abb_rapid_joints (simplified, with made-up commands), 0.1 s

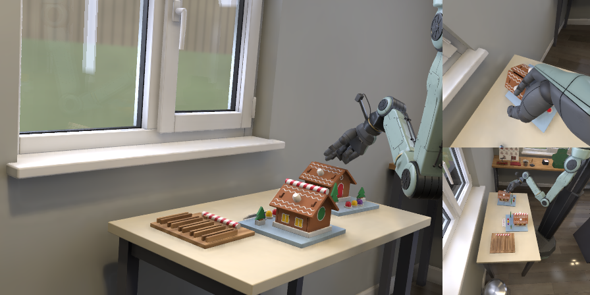R joints 81 7 118 26 -90 57, 308 -473 186, 80 12 -59, -20 -87 -45, 17, tips 19 31 148, 20 82 150, 8 52 89, -14 49 79. Torso joints 688. Base. Camera 524 1464 501, 8 -98 -17, -99 -9 8
MoveAbsJ [81.2,6.7,117.9,26.1,-90.4,57.1], v10, fine, tool0;
g_MoveTo 17.1;
Set_thumb [19.3,30.9,148.3];
Set_index [19.9,82.3,150.1];
Set_middle [8.2,52.0,88.9];
Set_ring [-13.6,48.7,79.3];
Set_torso [687.8];
Set_base [0.0,0.0,0.0];

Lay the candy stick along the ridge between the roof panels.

MoveAbsJ [72.6,1.2,124.2,17.9,-86.6,63.4], v400, fine, tool0;
g_MoveTo 16.7;
Set_thumb [19.5,31.3,148.3];
Set_index [19.8,82.4,149.7];
Set_middle [8.2,52.2,89.2];
Set_ring [-13.6,48.7,78.6];
Set_base [0.2,0.0,0.0];
